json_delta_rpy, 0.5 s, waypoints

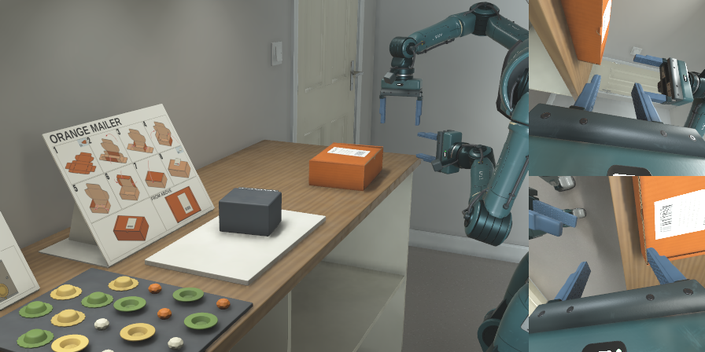R 451 -188 178, -1 0 -100, 100 6 -1, 90. L 369 -125 123, 85 -52 0, 0 -1 100, 50. Base. Camera -16 1731 548, 41 -87 -27, -90 -43 0

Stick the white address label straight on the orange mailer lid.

{"right": {"position": {"x": 0.0, "y": -0.2, "z": -0.2}, "rotation": {"roll": 0.0, "pitch": 0.1, "yaw": 0.0}}, "left": {"position": {"x": 0.7, "y": -0.3, "z": -0.2}, "rotation": {"roll": 0.0, "pitch": -0.1, "yaw": 0.0}}, "base": {"forward": 1.9, "left": 0.0, "turn_left": 0.0}}
